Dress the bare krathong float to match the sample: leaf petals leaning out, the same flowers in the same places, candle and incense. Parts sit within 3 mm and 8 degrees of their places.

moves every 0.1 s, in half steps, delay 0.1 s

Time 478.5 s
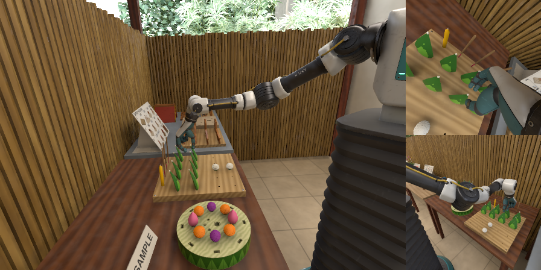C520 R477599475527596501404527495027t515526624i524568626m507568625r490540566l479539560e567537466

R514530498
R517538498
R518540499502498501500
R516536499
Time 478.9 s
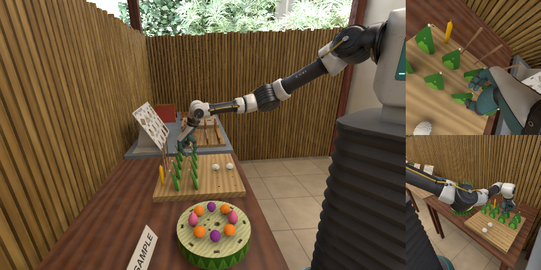C520 R480607475527596501404528495027t515526624i524568626m507568625r490540566l479539560e569540464

R514528501t500505500i500494500m500495500
R511520499
R510512497t500505500i500493500m500494500
Rt500504500i500493500m500494500
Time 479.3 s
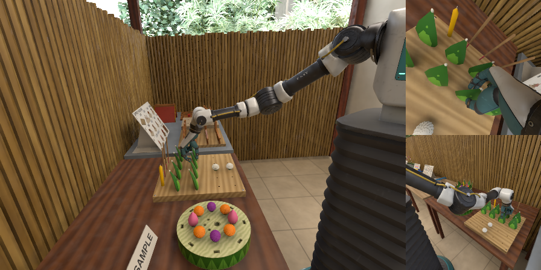C520 R482613475527596502404527495018t515530624i524563626m507563626r490540566l479539560e570542463

Rt500504500i500494500m500494500
Rt500504500i500493500m500494500
Rt500499500i500498499m500497500
Rt500505498i499496498m500498498r500500499l500500499
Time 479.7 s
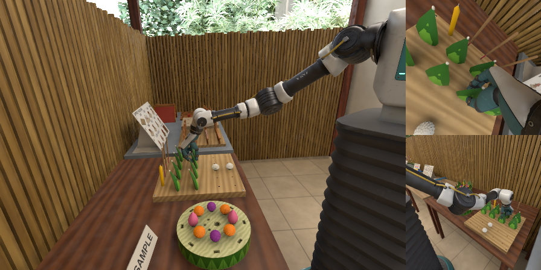C520 R482614475527596502404527495011t515532625i524557627m507558626r490540566l479539560e570542463

Rt501510497i499496498m499497498r500500497l501500498
Rt501515495i499495498m499496497l501500497
R503490500t502513496r500500497
R503482500i499494498m500495498r500500497l501500497
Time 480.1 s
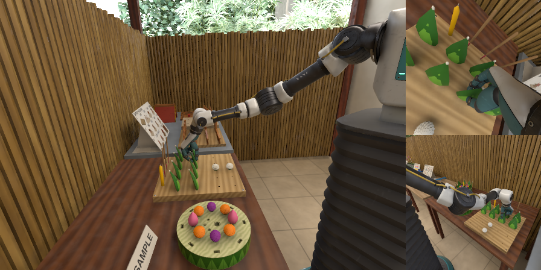C520 R482613475527596502404527495009t515533624i524556626m506558625r490540564l479539557e570542463

R504472498t501511497i498493498r500500497
R504462495r500500497l501500498
R503454492501498498500r500500497l500500498
R505446484500494500500
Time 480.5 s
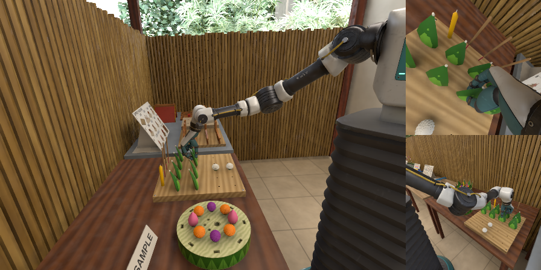C520 R482608475527596502404527495009t515533624i524556626m506558625r490540561l480539555e571539468

R512444459498488499500r500501497l500500498
R514444435500480500500
R520446409500470500500
R522452393498464499500t502512497r499501499l500501499
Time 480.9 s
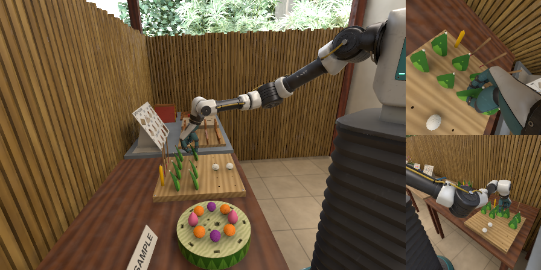C520 R484597465526596505405527484009t515533624i524556626m506558625r491540558l479539553e574536474

R522458380498460499500
R522464376500458500500
R524468374500456500500r500501499l500501499
R525470373500456497500
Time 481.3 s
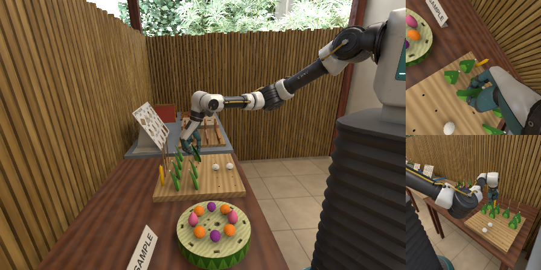C520 R488589440524596513414527456009t515533624i524556626m506558625r490541557l479540552e573543466

R523474371500458497500
R524476374500458500500r500502499l500501500
R525480373500458500500
R526484374500458500500
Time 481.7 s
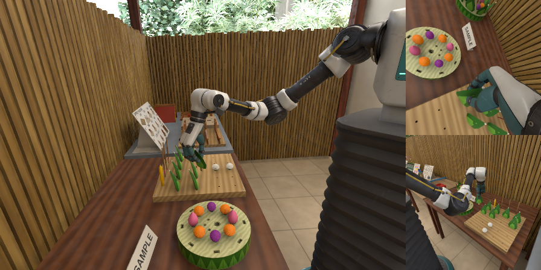C520 R492584413519596520432527432009t515533624i524556626m506558625r490543556l478541551e570553444

R526488371498456499500
R525490373500456500500
R525496373500456500500
R526500374500458500500
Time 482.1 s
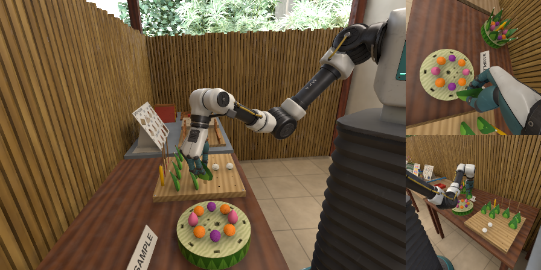C520 R497582386512596525458528414009t515533624i524556626m506558625r490543556l478542551e569556417

R527508377500458500500
R526518381500458500500
R524530390500462500500
R520540405499468502500
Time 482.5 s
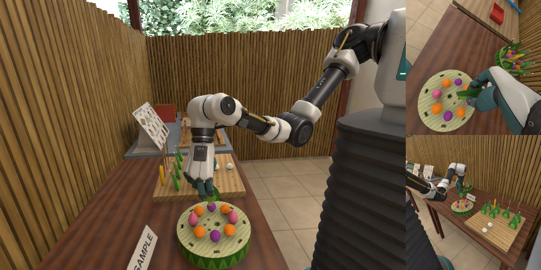C520 R502586360504596528487528405009t515533624i524556626m506558625r490543556l478542551e571552394

R516548427499474502500
R513550450499482502500
R508546473499490502500
R505540486
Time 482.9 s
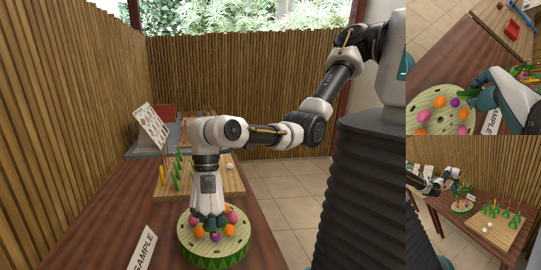C520 R504596345499596528503528404009t515533624i524556626m506558625r490543556l478542551e572549386

R504526495
R504514498
R503504500
R503500500
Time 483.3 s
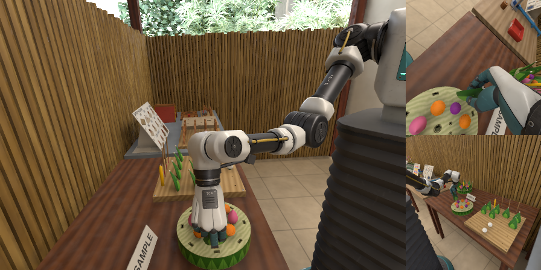C520 R504602344499596527504527404009t515533624i524556626m506558625r490543556l478542551e573549386

hold
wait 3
R502496501
hold
hold
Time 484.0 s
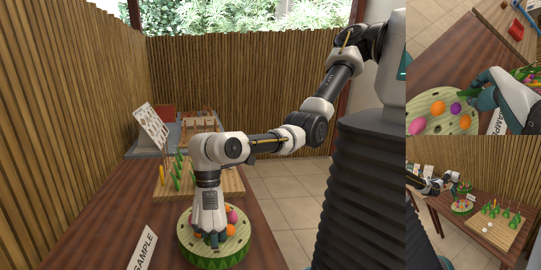C520 R504602345499596527504527404009t515533624i524556626m506558625r490543556l478542551e573549386

hold
R503498500500502500500
R504500498500508500500
R504502498498510499500
R504500498498508499500
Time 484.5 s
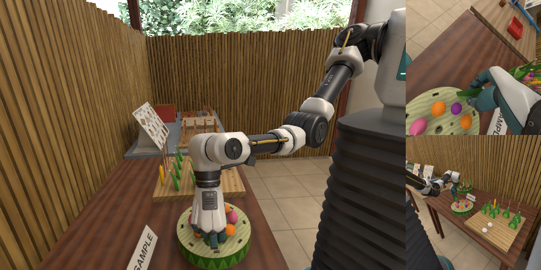C520 R504603344500596527500527404009t515533624i524556626m506558625r490543556l478542551e573549387

R503500500
R504500498500502500500
R504502498
R503502500
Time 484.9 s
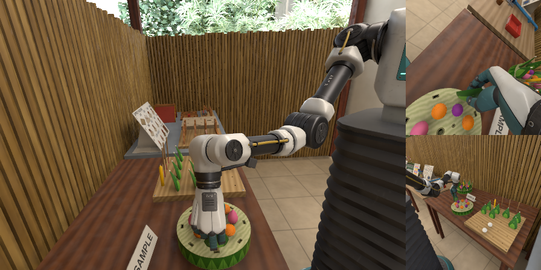C520 R505604344501596526498527404009t515533624i524556626m506558625r490543556l478542551e573550387

R503502500
R503502500
R503502500
R503504500
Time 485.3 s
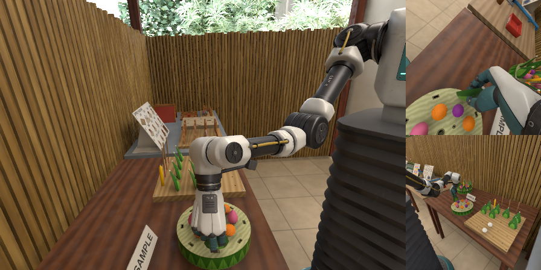C520 R505605344501596526498527404009t515533624i524556626m506558625r490543556l478542551e573550387

R503504500
R503506500
R503506500
R503506500
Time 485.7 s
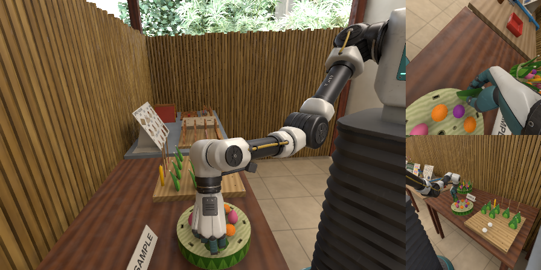C520 R505607344501596527498527404009t515533624i524556626m506558625r490543556l478542551e573550387

R503506500
R503506500
R503504500
hold
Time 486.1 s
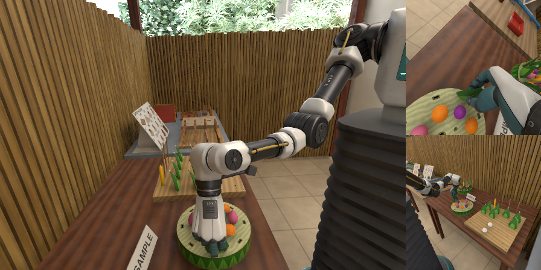C520 R505609344501596527498527404009t515533624i524556626m506558625r490543556l478542551e573550387

hold
Rt502509497i499495498m500496498
Rt500503499i500498499m500499499
Rt500499500i500501500m500501500
Rt500497500i500503500m500503500
Rt500495500i500505500m500505500
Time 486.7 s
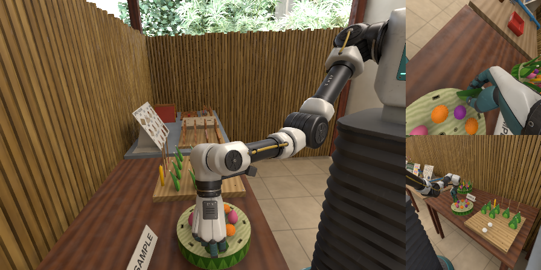C520 R505609344501596526498527404012t515532624i524557626m506559625r490543556l478542551e573550387

Rt500491500i500511500m500509500r500498504l501498502
Rt500495500i500509500m500507500l500499503
Rt500498500r500498507l501498506
Rt500501500i500501500r500500504
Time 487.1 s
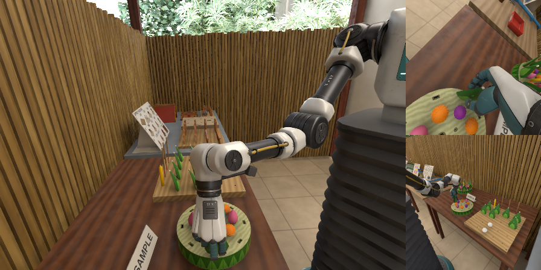C520 R505609344501596526498527404028t515525624i524567626m507567625r490541559l478540553e573550387

Rr500500503l500500502
Rr500500502l500500502
R501494498r500500502
R501492498r500500502l501499503
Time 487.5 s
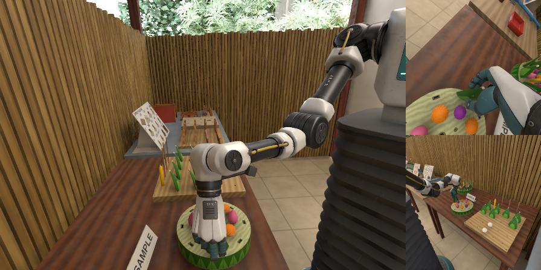C520 R505609344501596526498527404027t515526624i524568626m507568625r490541564l478539558e573549387

R502490497r500500502
R504488495
R503476492r500499501
R505466491
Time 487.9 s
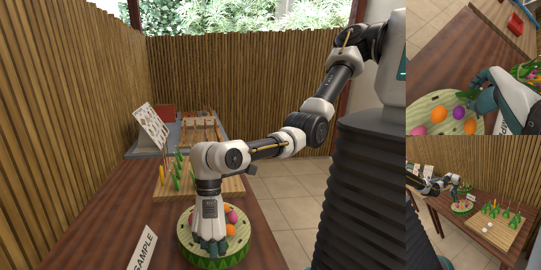C520 R504607343501596526498526404027t515526624i524568626m507568625r490541566l479539560e573549386

R504458488
R504454488
R503446487
R503440492500502500500
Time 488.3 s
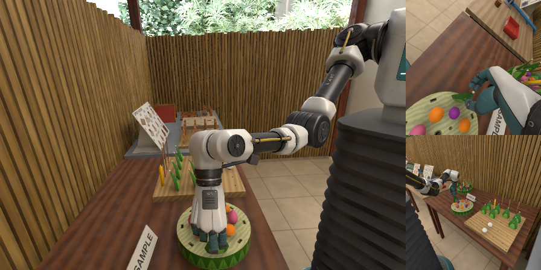C520 R505597341501596526498526404027t515526624i524568626m507568625r490540566l479539560e573548384

R500430507499506502500
R497426530500510503500
R490438563502516504500
R485456592502522504500
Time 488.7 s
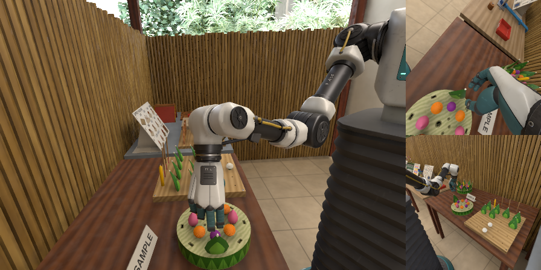C520 R503583347501597526490526404027t515526624i524568626m507568625r490540566l479539560e572549387

R481478614501528506500
R479494623502532507500
R478504624505532506500
R478506624505532506500
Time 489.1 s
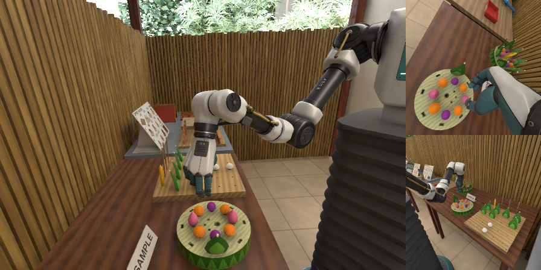C520 R498582373502596527468527409027t515526624i524568626m507568625r490540566l479539560e572556407

R478508624504532508500
R479508623504532508500
R478506624505534506500
R478506624505534506500
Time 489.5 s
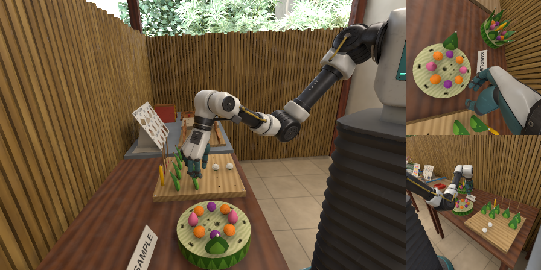C520 R493584400504595530445527421027t515526624i524568626m507568625r490540566l479539560e572558432

R478506624505532506500
R478506624505532506500
R478506624506532505500
R479506623506532505500
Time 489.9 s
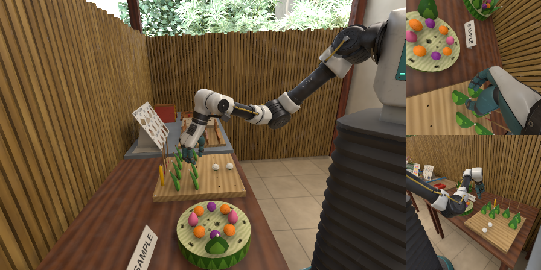C520 R488586427508594532427527437027t515526624i524568626m507568625r490540566l479539560e573551455

R479506623506532505500
R476506623506532505500
R475506624509532505500
R476506623509532505500
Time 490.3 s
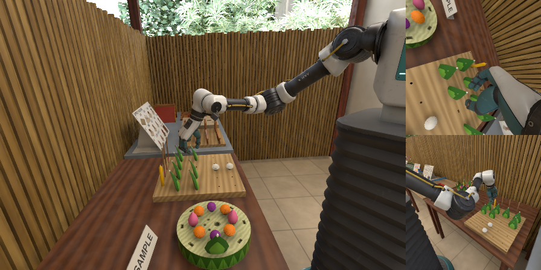C520 R483588454513593534414527458027t515526624i524568626m507568625r490540566l479539560e574541469

R477506621508532503500
R478506620508530503500
R480508611508528503500
R481510599509526502500
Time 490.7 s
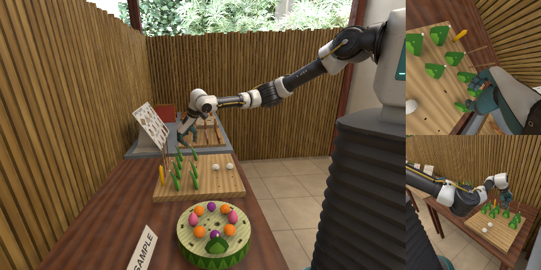C520 R478590480519592535406527480027t515526624i524568626m507568625r490540566l479539560e572536472

R483516581507522500500
R489522560506516502500
R495526539504510501500
R501526521504506501500
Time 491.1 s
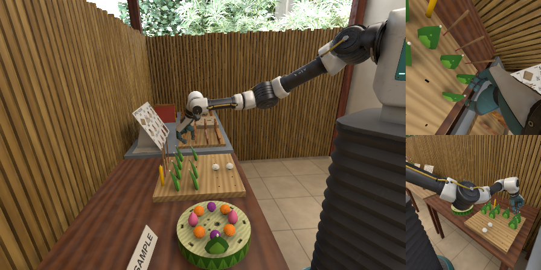C520 R475595495524591535404528494027t515526624i524568626m507568625r490540566l479539560e565536465

R504520508
R506512502
R506502499
hold
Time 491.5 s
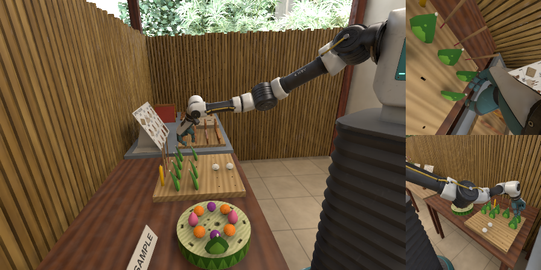C520 R476599497524590536404527495027t515526624i524568626m507568625r490540566l479539560e564536462

hold
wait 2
R505494496
R506494495
hold
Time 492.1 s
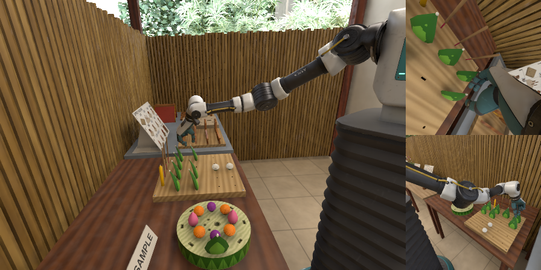C520 R476598496524590536404527495027t515526624i524568626m507568625r490540566l479539560e565537463

hold
hold
R507502498
R508508499
R511520499
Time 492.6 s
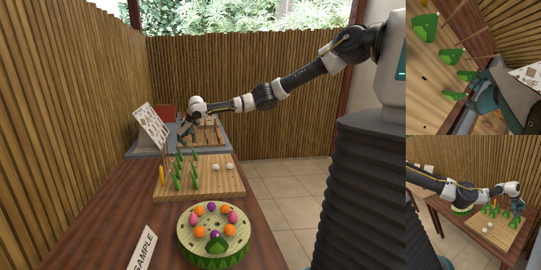C520 R476600496524590536404527495027t515526624i524568626m507568625r490540566l479539560e565537463

R514530498498502499500
R517538498
R518538499500500500500
R518536499
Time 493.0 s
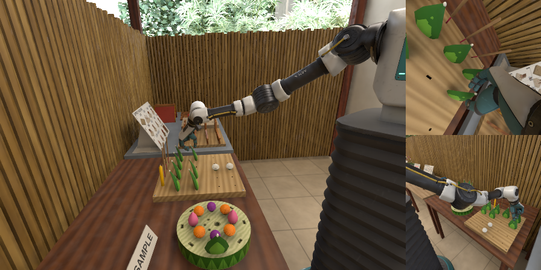C520 R479608496525590535404528496027t515526624i524568626m507568625r490540566l479539560e566539460

R516528499t500505500i500493500m500495500
R512518497
R508508496t500505500i500493499m500495500
R507502498t500505500i500493499m500495500
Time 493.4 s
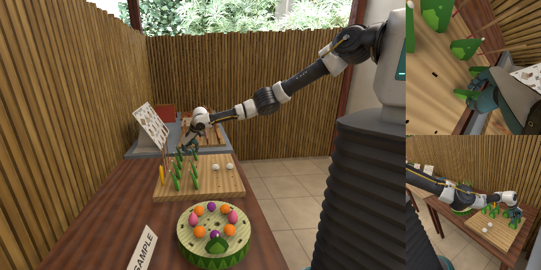C520 R481613497525590535404528496017t515530624i524561626m507563625r490540566l479539560e566541459

Rt500504500i500494500m500495500
Rt500505500m500495500
Rt501500500i500501500m500495500
Rt501502499i500499499m500499499
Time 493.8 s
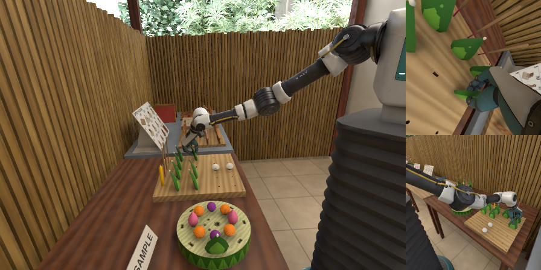C520 R481614496524590535404528496011t515532625i524557626m507558626r490540566l479539560e566541459

Rt501507498i499495499m500498499r500500499l500500499
R504494498t501512497i499493498m499497498r500500497l500500498
R504488498t501514496i498492498m499495498l501500497
R504482498r500500497
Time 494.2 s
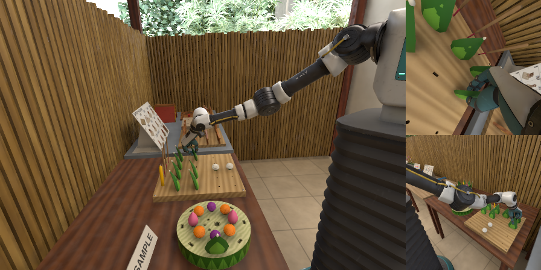C520 R481613497524590535404528496009t515533625i524556626m506558625r490540564l479539558e566541459

R506472499m500494497r500500497l501501497
R505460496r500500497
R507452490500498500500r500500497l500500498
R510448480r500500497l500500498
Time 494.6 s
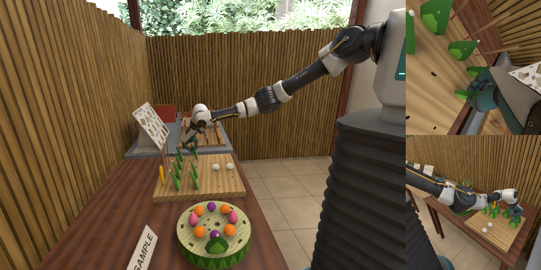C520 R481606496524590536404528495009t515533624i524556626m506558625r490540560l479539555e570540466

R519450456500494500500
R527454430500490500500t501513496r500501497l500501498
R535464406500486500500
R538472388498484499500
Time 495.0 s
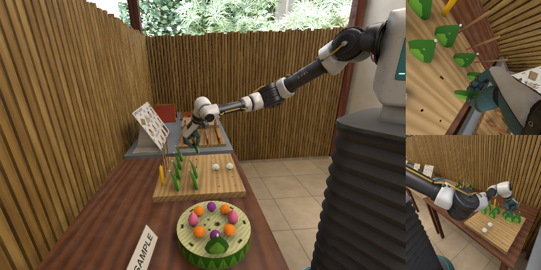C520 R485598483521590538404527489009t514533624i524556626m506558625r491541557l479540553e578537476

R536478374498482499500r499501499l500501499
R533484372498480499500
R527486370498480499500
R523486369498480499500i499492497m499495498r500502499l500501499
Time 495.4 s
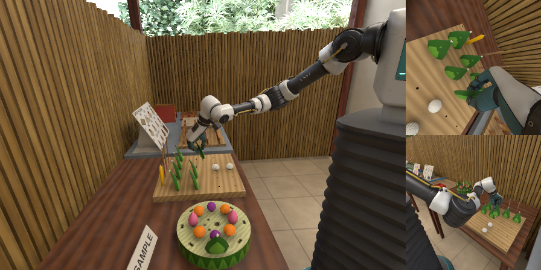C520 R492594456516590540407527475009t514533624i524556626m506558625r490541557l478541552e582545472

R520486369500480500500
R517484369501480498500
R513484369501480498500
R509484368500480500500
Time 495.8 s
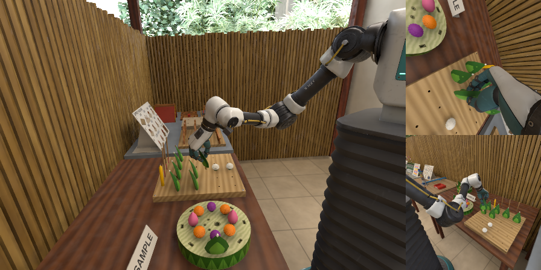C520 R495592428510590542412528461009t514533624i524555626m506558625r490543556l478542551e582560449

R505486370500480500500
R499486370500480500500
R496486368500480500500
R493486368500480500500
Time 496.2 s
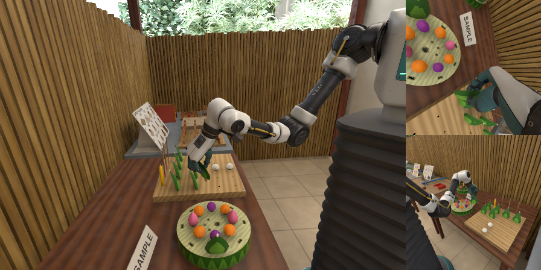C520 R495589400504590543419528449009t514533624i524555626m506558625r490543556l478542551e581564419

R489484370500482500500
R485484372500482500500
R482486373499480502500
R480494379499480502500
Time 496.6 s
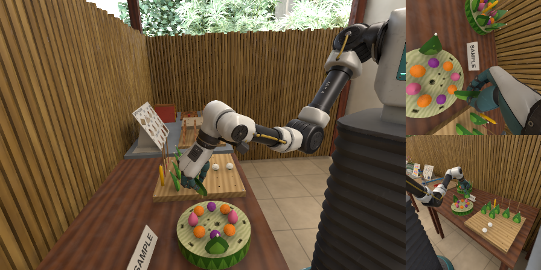C520 R491587372498590543427528438009t514533624i524555626m506558625r490543556l478542551e578557395

R479508393499484502500
R481524410499486502500
R486540436499490502500
R491552463499494502500
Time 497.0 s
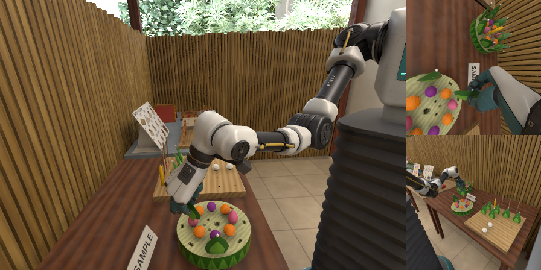C520 R486592353493590543434528430009t514533624i524555626m506558625r490543556l478542551e574548383

R497552485
R502542497
R504528501
R503518502
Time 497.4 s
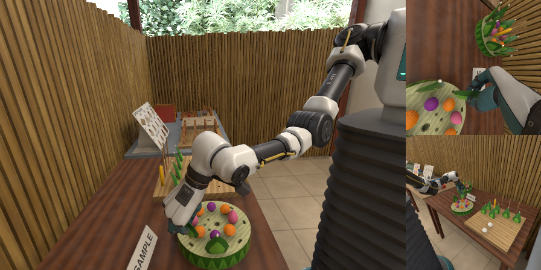C520 R485601351493590542435528430009t514533624i524555626m506558625r490543556l478542551e574547383

hold
hold
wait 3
R502498501t503512497i498492497m500495498
hold
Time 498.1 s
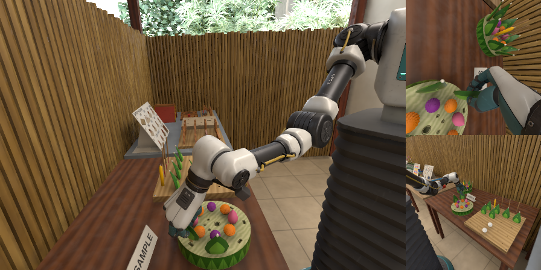C520 R485602351493590542434527430009t514533624i524555626m506558625r490543556l478542551e574548383

hold
hold
R501496498500502500500
R501496498500508500500
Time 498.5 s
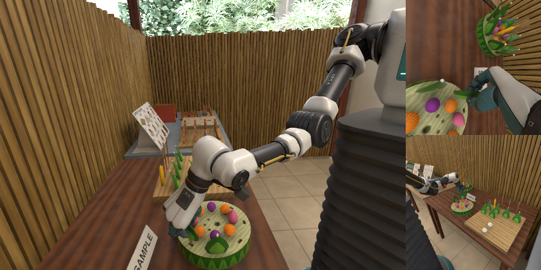C520 R485603351493590542434527430009t514533625i524555626m506558625r490543556l478542551e574547383

R500496497500512500500
R501498498500510500500
R501498498500508500500
R501498498500506500500
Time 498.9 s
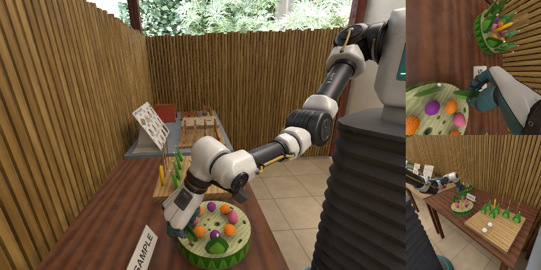C520 R485603351496590543430528435009t514533625i524555626m506558625r490543556l478542551e573546382

R501498498
R503500500
R503502500
R503502500
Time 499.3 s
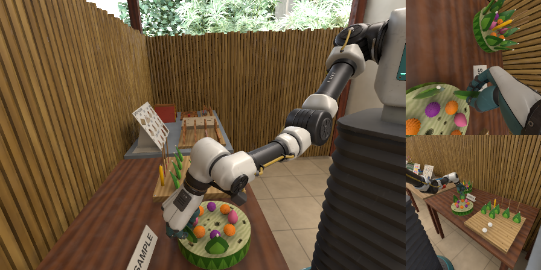C520 R484604351497590543428528436009t514533625i524555626m506558625r490543556l478542551e572545382

R503500500
R503502500
R503504500
R503502500
